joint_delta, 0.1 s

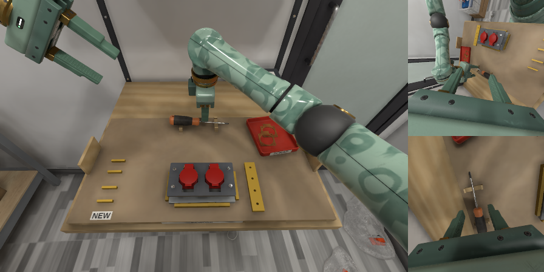R joints 78 -1 -60 60 93 -123 2, 591 -4 103, 14 0 -99, -99 -1 -14, 53. L joints 104 59 -75 102 156 -92 74, 466 182 325, 1 -70 -71, -1 71 -70, 60. Torso joints 318. Base. Head 0 50. Camera 151 0 500, 64 0 -77, 0 -100 0

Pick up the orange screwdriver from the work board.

R487466490442438565456493 B500500500
